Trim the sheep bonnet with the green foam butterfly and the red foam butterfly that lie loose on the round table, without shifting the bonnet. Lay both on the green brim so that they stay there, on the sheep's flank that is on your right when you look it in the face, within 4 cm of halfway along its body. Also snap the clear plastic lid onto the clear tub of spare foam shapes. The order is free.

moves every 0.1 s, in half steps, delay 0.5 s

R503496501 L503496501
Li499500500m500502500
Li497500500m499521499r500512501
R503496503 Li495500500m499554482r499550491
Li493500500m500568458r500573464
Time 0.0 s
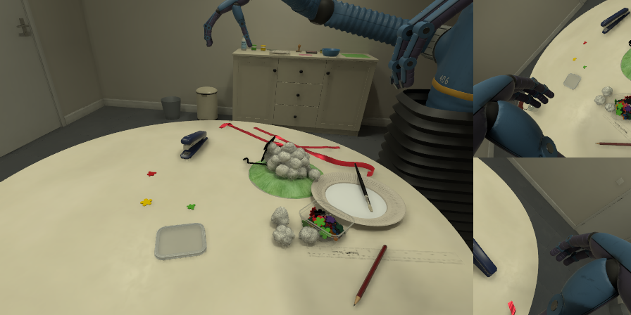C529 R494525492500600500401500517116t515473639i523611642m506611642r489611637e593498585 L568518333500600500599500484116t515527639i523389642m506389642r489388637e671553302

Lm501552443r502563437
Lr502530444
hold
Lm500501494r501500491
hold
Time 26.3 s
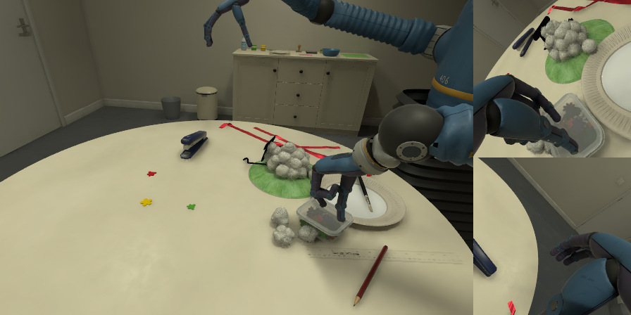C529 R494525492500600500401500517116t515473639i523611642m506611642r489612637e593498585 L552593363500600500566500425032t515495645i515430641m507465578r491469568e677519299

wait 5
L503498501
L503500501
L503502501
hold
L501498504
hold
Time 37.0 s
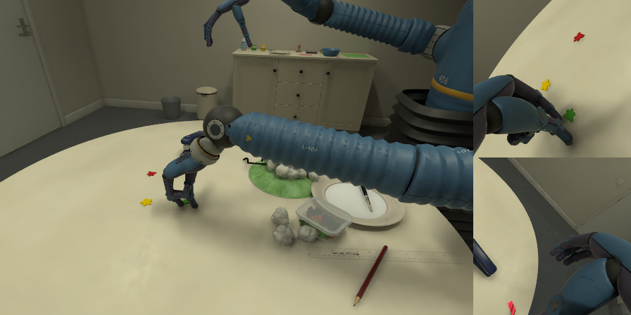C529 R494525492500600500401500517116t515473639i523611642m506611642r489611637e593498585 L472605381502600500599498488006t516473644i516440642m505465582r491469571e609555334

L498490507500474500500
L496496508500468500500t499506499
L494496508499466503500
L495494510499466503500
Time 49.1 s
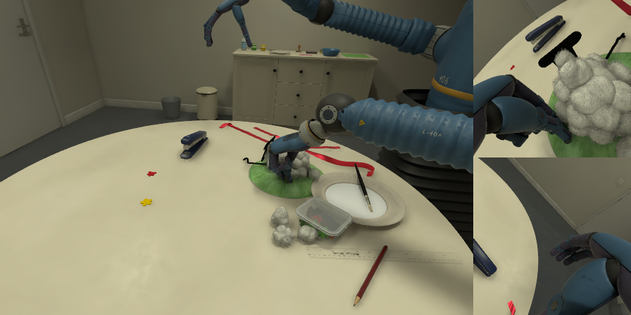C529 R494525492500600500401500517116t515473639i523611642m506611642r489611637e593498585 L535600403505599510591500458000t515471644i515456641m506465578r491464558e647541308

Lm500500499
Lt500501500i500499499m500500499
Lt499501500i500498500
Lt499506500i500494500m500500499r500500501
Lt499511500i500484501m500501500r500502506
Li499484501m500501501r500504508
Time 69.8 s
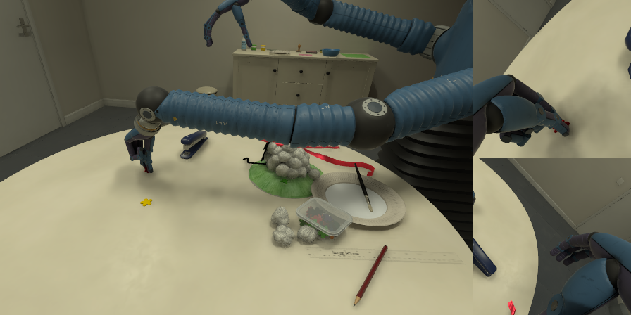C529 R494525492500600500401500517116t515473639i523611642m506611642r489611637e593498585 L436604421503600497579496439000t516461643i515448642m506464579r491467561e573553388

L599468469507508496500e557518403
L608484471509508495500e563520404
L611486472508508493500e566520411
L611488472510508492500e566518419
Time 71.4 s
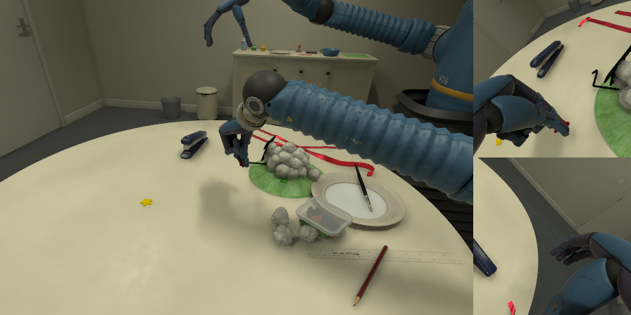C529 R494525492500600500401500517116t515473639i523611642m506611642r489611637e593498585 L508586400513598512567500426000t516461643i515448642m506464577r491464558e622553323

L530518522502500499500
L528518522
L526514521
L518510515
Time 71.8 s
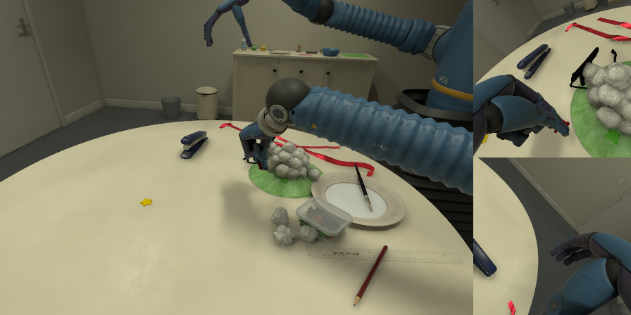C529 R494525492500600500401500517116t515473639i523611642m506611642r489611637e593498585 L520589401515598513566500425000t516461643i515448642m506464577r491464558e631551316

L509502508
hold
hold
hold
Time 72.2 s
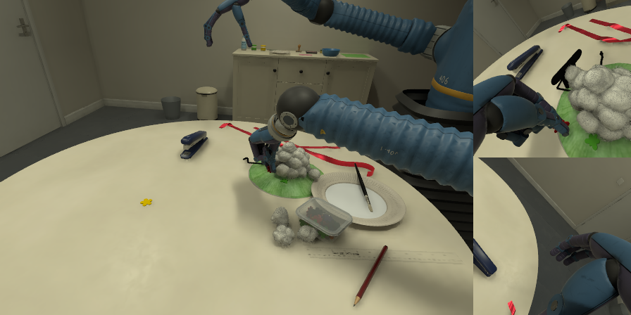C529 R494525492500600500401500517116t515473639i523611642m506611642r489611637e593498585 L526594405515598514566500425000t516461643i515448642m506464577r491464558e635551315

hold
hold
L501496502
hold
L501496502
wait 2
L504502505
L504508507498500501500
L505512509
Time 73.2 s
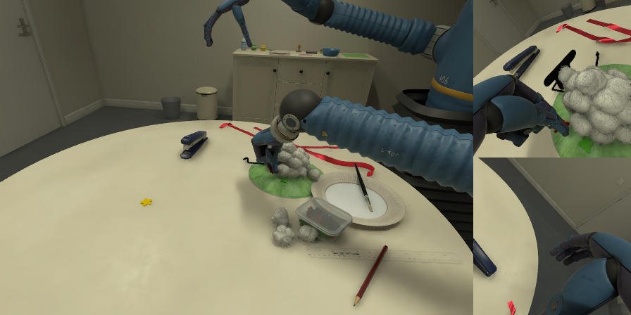C529 R494525492500600500401500517116t515473639i523611642m506611642r489611637e593498585 L527595406516598514566500425000t516461643i515448642m506464577r491464558e635551314

L503510510e493504504
L502506508
L504502505
L504502505t500490499m501500496
L503502503
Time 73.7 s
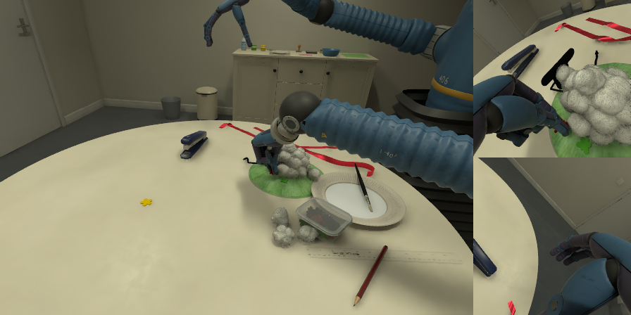C529 R494525492500600500401500517116t515473639i523611642m506611642r489611637e593498585 L527597407515598514566500425000t516461643i515448642m506464577r491464558e635552315

L503500503
hold
hold
hold
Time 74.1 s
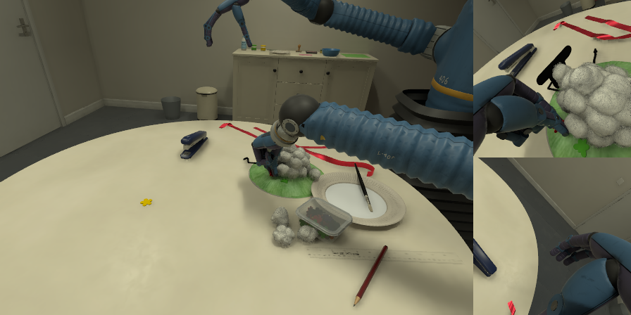C529 R494525492500600500401500517116t515473639i523611642m506611642r489611637e593498585 L527599408515598514566500425000t516461643i515448642m506464577r491464558e635552315

L501496502500506500500
L501496502500510500500
L499496504500512500500
L501496502500512500500
hold
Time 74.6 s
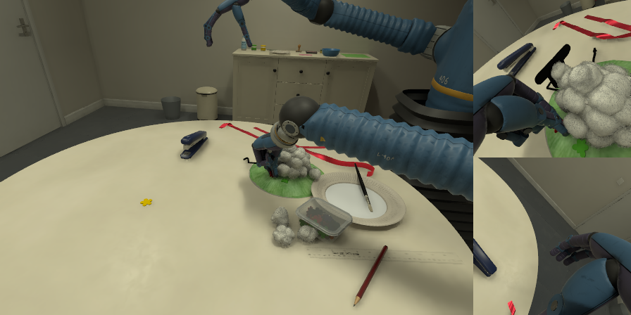C529 R494525492500600500401500517116t515473639i523611642m506611642r489611637e593498585 L528599408515598514566500425000t517461643i515448642m507464577r491464558e635552315

L503494501
hold
hold
Lt500492499i501508497m500500497
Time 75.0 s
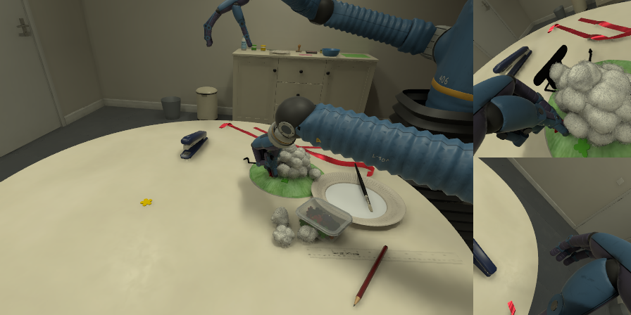C529 R494525492500600500401500517116t515473639i523611642m506611642r489611637e593498585 L527600409517598513560500420000t517461643i515448642m507464577r491464558e633553316

Lt500497500i500503499m500500499
Lt500501500i500499500m500500499
Lm500500499
Lt499501500i500499500m500500499
Lt499501500
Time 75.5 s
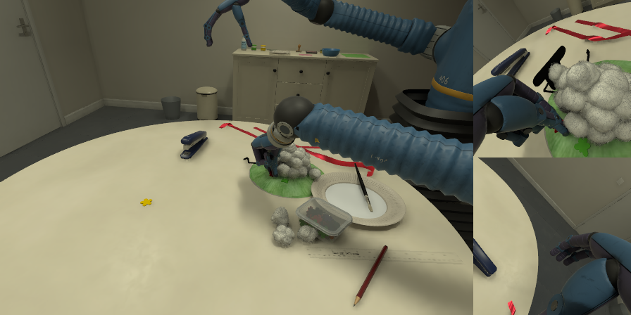C529 R494525492500600500401500517116t515473639i523611642m506611642r489611637e593498585 L527599409517598512559500420000t517461643i515448642m507464577r491464558e633554316

Lt499503501i500497500
Lt499504501
hold
Lt499503500i500500499
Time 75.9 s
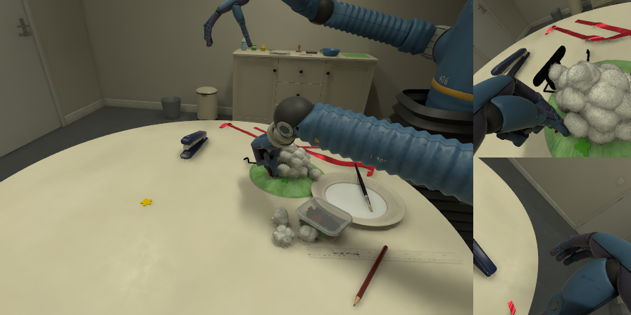C529 R494525492500600500401500517116t515473639i523611642m506611642r489611637e593498585 L527599409517598512559500420000t518463643i515447643m507464577r491464558e633554316

Lt499502500i500502500
Li500503500
hold
hold
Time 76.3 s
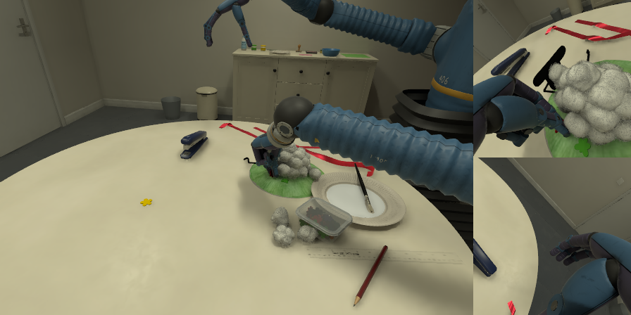C529 R494525492500600500401500517116t515473639i523611642m506611642r489611637e593498585 L527599409517598512559500420000t518464644i515445643m507464578r491464558e633554316

Lm500499499
hold
Lt500501500
Lt500501499
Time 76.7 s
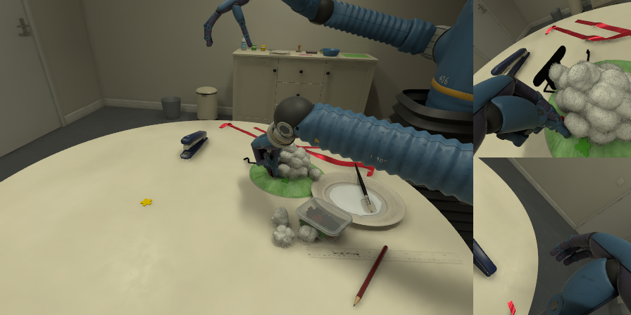C529 R494525492500600500401500517116t515473639i523611642m506611642r489611637e593498585 L527599409517598512559500420000t518465644i515445643m507465578r491464558e633554316

Lm500499500
hold
hold
Lt499503500m500500499
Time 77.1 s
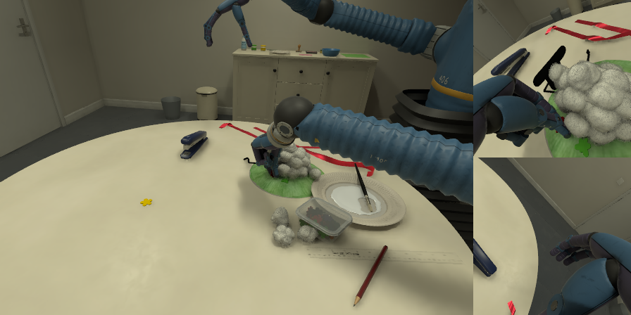C529 R494525492500600500401500517116t515473639i523611642m506611642r489612637e593498585 L527599409517598512559500420000t518465644i516447643m506464578r491464558e633554316

Lt499504500
Lt498504500
hold
Lt499502500
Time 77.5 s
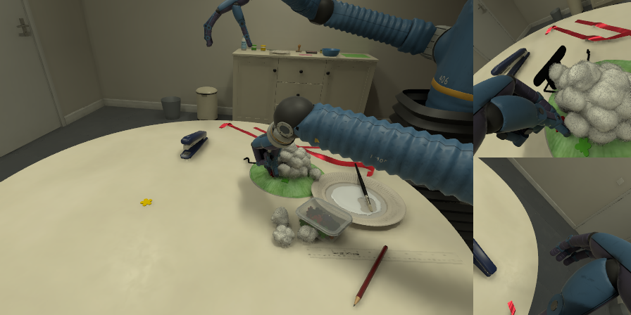C529 R494525492500600500401500517116t515473639i523611642m506611642r489611637e593498585 L527599409517598512559500420000t518463643i516446643m506464578r491464558e633554316

Lt499503500r500501502
Lt498505500m500501501r500502506
Lm500501502r500502506
Lt498503500i500502500r500502507
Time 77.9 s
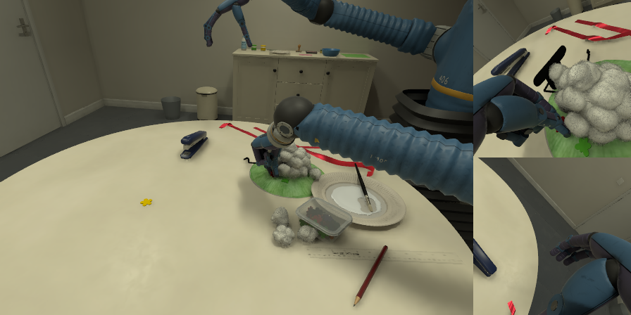C529 R494525492500600500401500517116t515473639i523611642m506611642r489611637e593498585 L527599409517598512559500420000t518464644i516447643m506464578r491464558e633554316

L501496502501500497500t498505500i500498500m500500502r500502506
L499496503504500494500t498509500i500495500r500502505
L497498503506500492500t498511500i499492500m500500501r500501503
L497498503506500492500
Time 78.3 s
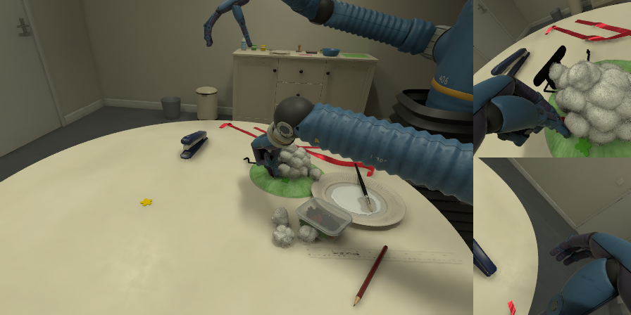C529 R494525492500600500401500517116t515473639i523611642m506611642r489611637e593498585 L527599409517598512559500420000t518465644i516447643m506464578r491465560e633554316

L497496505506500492500r500500501
L497496503506500492500
L497496505504500494500
L497496505503500495500t499504499
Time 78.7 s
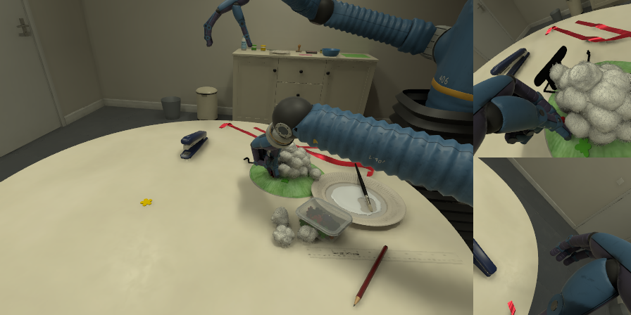C529 R494525492500600500401500517116t515473639i523611642m506611642r489611637e593498585 L527599409519597514559500420000t517469644i516445642m506466581r491468569e632554316

L497496505503500497500m500499501
L498496507
Lt499505499
hold
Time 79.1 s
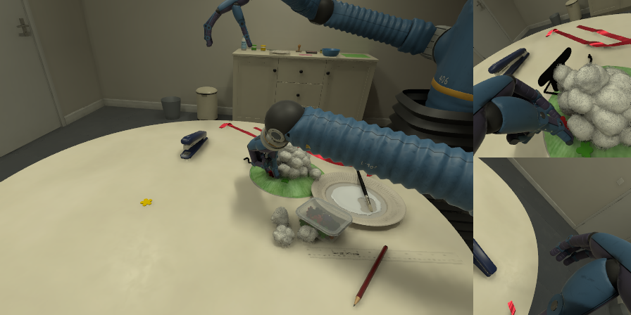C529 R494525492500600500401500517116t515473639i523611642m506611642r489611637e593498585 L526599410525595518559500419006t516474644i515439643m506466581r491468570e630556318

hold
L501496502
hold
hold
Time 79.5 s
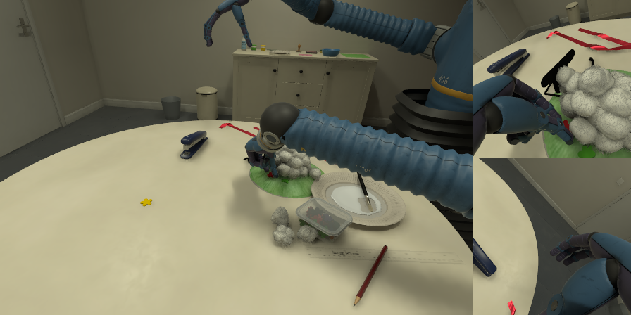C529 R494525492500600500401500517116t515473639i523611642m506611642r489611637e593498585 L526600411527594520559500419006t517474644i515439643m506466581r491468570e629557319

hold
hold
hold
Lt499505498
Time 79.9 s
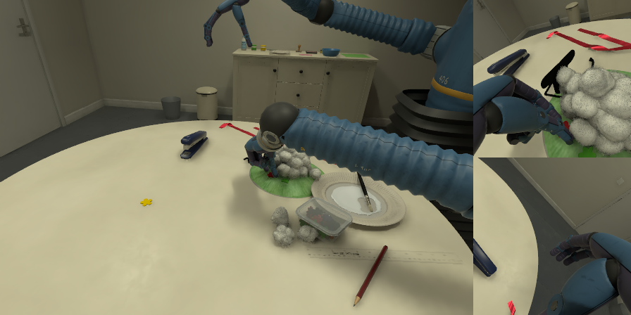C529 R494525492500600500401500517116t515473639i523611642m506611642r489611637e593498585 L525599411527594520559500419006t517474644i515439643m506466581r491468570e629557319

hold
hold
hold
L503496501
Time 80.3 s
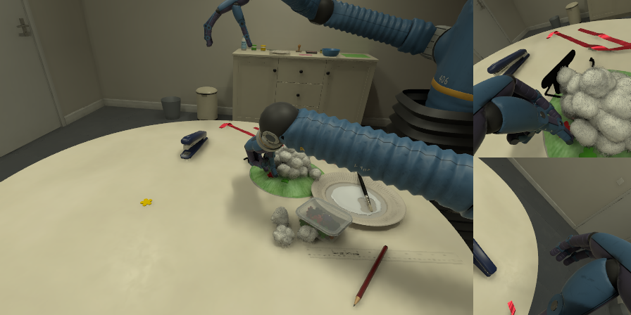C529 R494525492500600500401500517116t515473639i523611642m506611642r489611637e593498585 L525599411527594520559500419006t517474644i515439643m506466581r491468570e629557319

hold
hold
hold
hold
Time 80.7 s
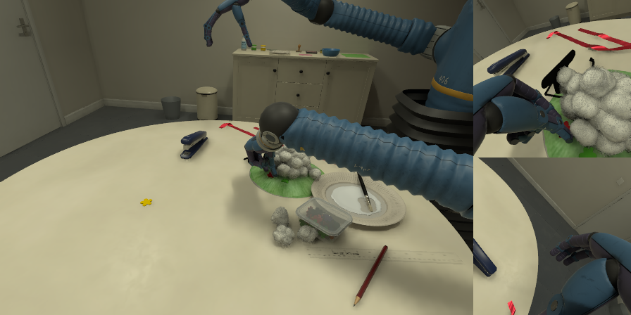C529 R494525492500600500401500517116t515473639i523611642m506611642r489611637e593498585 L525600411527594520559500419004t517472644i515439643m506466581r491468570e629557319

hold
hold
L499490498
L498486494
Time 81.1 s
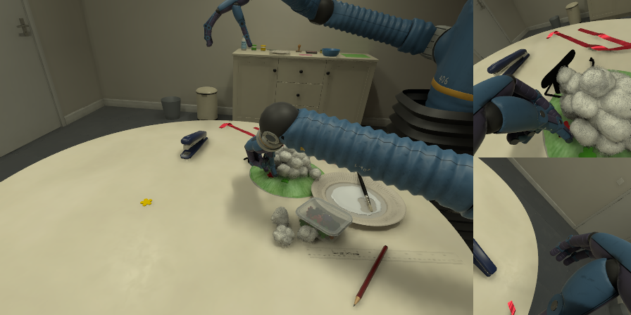C529 R494525492500600500401500517116t515473639i523611642m506611642r489611637e593498585 L525600411527594520559500419004t517471644i515439643m506466581r491468570e629557319

L496482493
L492480490
L489470485
L484458478t498505499i500502500
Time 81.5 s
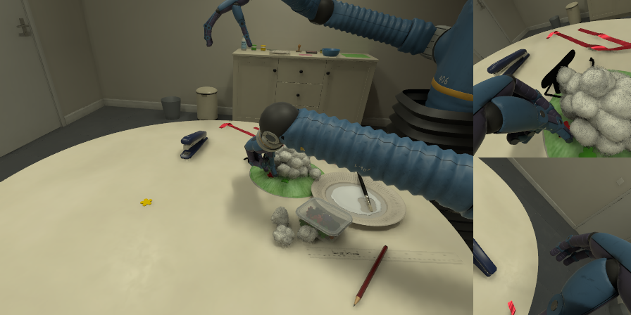C529 R494525492500600500401500517116t515473639i523611642m506611642r489611637e593498585 L525600411527594520559500419004t517471644i515439643m506466581r491468570e629557319

L481448473498500501500t498508499i500499500
L477442470497500503500t498512499i500495500
L477434468491500511500t499515498i500491499e490476501
L476426466485500520500t499517498i500489500
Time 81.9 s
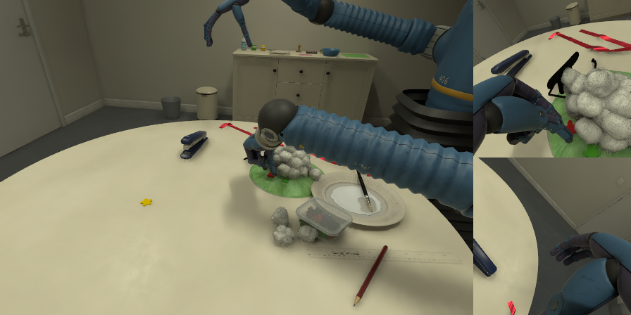C529 R494525492500600500401500517116t515473639i523611642m506611642r489611637e593498585 L524597409527594520559500419004t517471644i515439643m506466581r491468570e628556320

L475424464484500522500t499517498i500489500
L479430467483500520500t499518497i500489500
L483444474487500517500t499517497i500489500
L488458483491500511500t499514497i500492500
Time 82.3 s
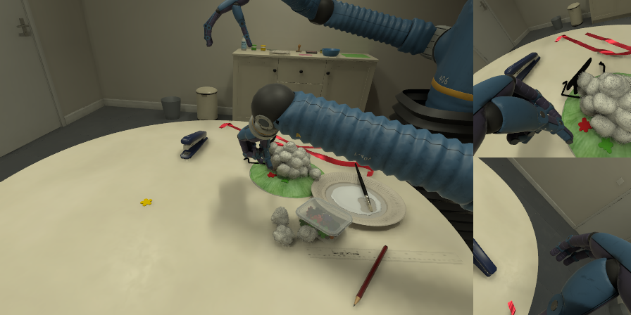C529 R494525492500600500401500517116t515473639i523611642m506611642r489611637e593498585 L520588403526594519559500419007t517474644i515438643m506466581r491468570e626554320

L495476491496500506500i500495500
L499488498497500503500
hold
Lt499504499m500500499
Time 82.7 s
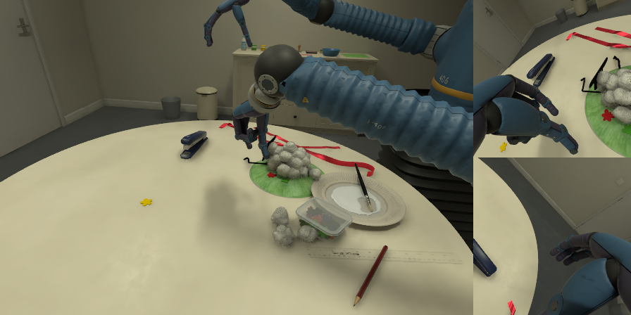C529 R494525493500600500401500517116t515473639i523611642m506611642r489611637e593498585 L513573395513599509559500420028t517488644i515424642m506466582r491468570e626548319

hold
hold
Lt499501500
Lt499501500
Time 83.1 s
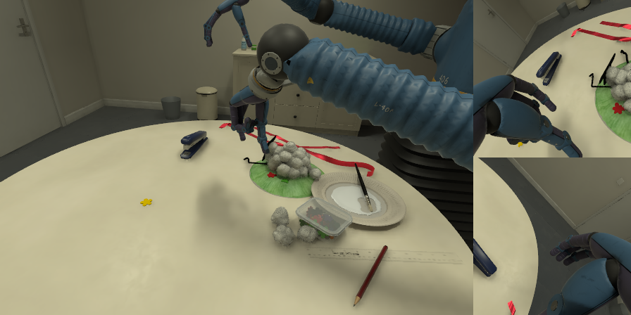C529 R494525492500600500401500517116t515473639i523611642m506611642r489611637e593498585 L511568392507600505559500420043t517498643i515416642m506466582r491468570e626546319

hold
hold
hold
hold
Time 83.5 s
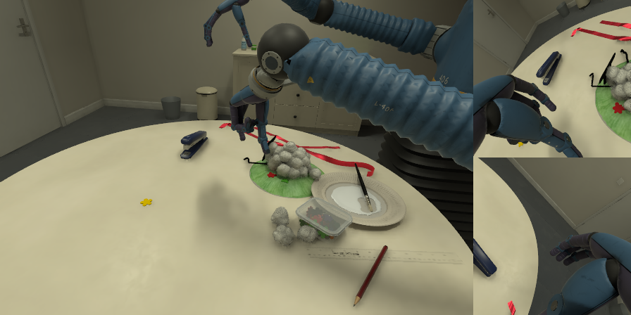C529 R494525492500600500401500517116t515473639i523611642m506611642r489611637e593498585 L511568392507600504559499420045t516501643i515416642m506466581r491468570e626546319

hold
hold
hold
hold
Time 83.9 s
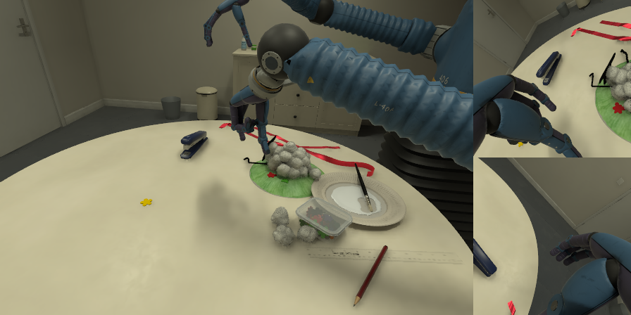C529 R494525492500600500401500517116t515473639i523611642m506611642r489611637e593498585 L511568392507600504559499420046t515502643i515416642m506466581r491468570e626546319

hold
hold
hold
hold
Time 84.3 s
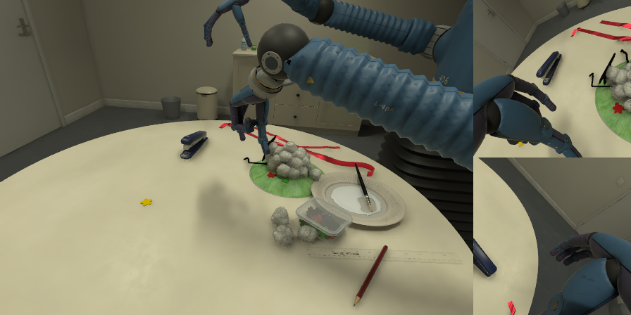C529 R494525492500600500401500517116t515473639i523611642m506611642r489611637e593498585 L511568392507600504559499420046t515502643i515416642m506466581r491468570e626546319

hold
hold
hold
hold
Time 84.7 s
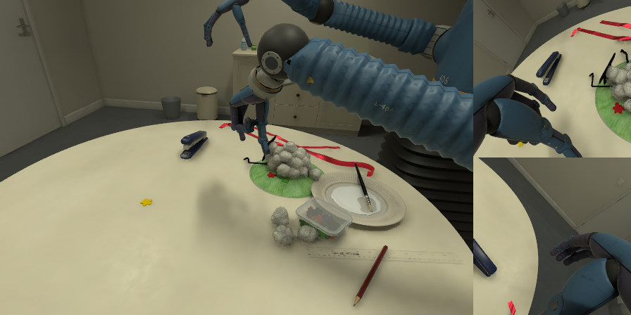C529 R494525492500600500401500517116t515473639i523611642m506611642r489611637e593498585 L511568392507600504559499420046t515502643i515416642m506466581r491468570e626546319

done
